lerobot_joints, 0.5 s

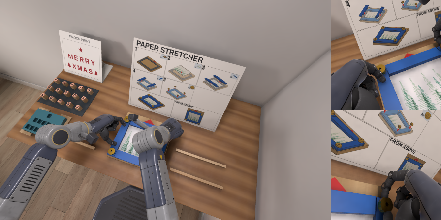R joints -26 12 -7 80 -30 -72 60, 484 -62 832, 0 0 -100, 92 -38 0, 6, tips 9 32 107, 27 61 108, 7 44 70, -10 40 63, -21 41 56. L joints 3 -12 1 100 27 -53 -4, 412 125 847, 0 -43 -90, -100 -2 1, 47, tips 15 -4 124, 15 -89 124, 7 -43 74, -10 -40 66, -21 -39 59. Torso joints 686. Base. Camera 261 -104 1470, 45 12 -88, 33 -94 4
{"right_j1.pos": -25.7, "right_j2.pos": 12.3, "right_j3.pos": -6.8, "right_j4.pos": 79.7, "right_j5.pos": -29.8, "right_j6.pos": -71.5, "right_j7.pos": 59.6, "right_grip.pos": 6, "right_thumb_x.pos": 8.8, "right_thumb_y.pos": 31.8, "right_thumb_z.pos": 107.3, "right_index_x.pos": 26.8, "right_index_y.pos": 60.9, "right_index_z.pos": 108.2, "right_middle_x.pos": 6.6, "right_middle_y.pos": 44.3, "right_middle_z.pos": 69.7, "right_ring_x.pos": -9.7, "right_ring_y.pos": 40.1, "right_ring_z.pos": 62.5, "right_little_x.pos": -21.4, "right_little_y.pos": 40.8, "right_little_z.pos": 55.8, "left_j1.pos": 2.7, "left_j2.pos": -11.9, "left_j3.pos": 0.8, "left_j4.pos": 100.4, "left_j5.pos": 27.4, "left_j6.pos": -53.2, "left_j7.pos": -3.6, "left_grip.pos": 49, "left_thumb_x.pos": 15.3, "left_thumb_y.pos": -3.9, "left_thumb_z.pos": 123.9, "left_index_x.pos": 15.0, "left_index_y.pos": -89.5, "left_index_z.pos": 124.4, "left_middle_x.pos": 6.6, "left_middle_y.pos": -43.4, "left_middle_z.pos": 73.7, "left_ring_x.pos": -10.3, "left_ring_y.pos": -40.3, "left_ring_z.pos": 65.7, "left_little_x.pos": -21.4, "left_little_y.pos": -39.3, "left_little_z.pos": 59.5, "t1.pos": 686.1, "forward.pos": 0.0, "left.pos": 0.0, "turn_left.pos": 0.0}

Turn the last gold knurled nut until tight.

{"right_j1.pos": -25.7, "right_j2.pos": 12.5, "right_j3.pos": -6.8, "right_j4.pos": 79.6, "right_j5.pos": -29.8, "right_j6.pos": -71.6, "right_j7.pos": 59.7, "right_grip.pos": 0, "right_thumb_x.pos": 20.3, "right_thumb_y.pos": 40.7, "right_thumb_z.pos": 102.4, "right_index_x.pos": 20.6, "right_index_y.pos": 52.3, "right_index_z.pos": 102.8, "right_middle_x.pos": 6.6, "right_middle_y.pos": 44.3, "right_middle_z.pos": 68.9, "right_ring_x.pos": -9.7, "right_ring_y.pos": 40.5, "right_ring_z.pos": 62.2, "right_little_x.pos": -21.0, "right_little_y.pos": 40.8, "right_little_z.pos": 55.4, "left_j1.pos": 2.7, "left_j2.pos": -12.0, "left_j3.pos": 0.7, "left_j4.pos": 99.3, "left_j5.pos": 27.5, "left_j6.pos": -53.0, "left_j7.pos": -3.8, "left_grip.pos": 47, "left_thumb_x.pos": 12.5, "left_thumb_y.pos": -4.9, "left_thumb_z.pos": 122.9, "left_index_x.pos": 14.6, "left_index_y.pos": -86.8, "left_index_z.pos": 124.8, "left_middle_x.pos": 6.6, "left_middle_y.pos": -43.4, "left_middle_z.pos": 73.8, "left_ring_x.pos": -10.4, "left_ring_y.pos": -40.4, "left_ring_z.pos": 65.6, "left_little_x.pos": -21.2, "left_little_y.pos": -38.5, "left_little_z.pos": 59.5, "t1.pos": 685.6, "forward.pos": 0.0, "left.pos": 0.0, "turn_left.pos": 0.0}
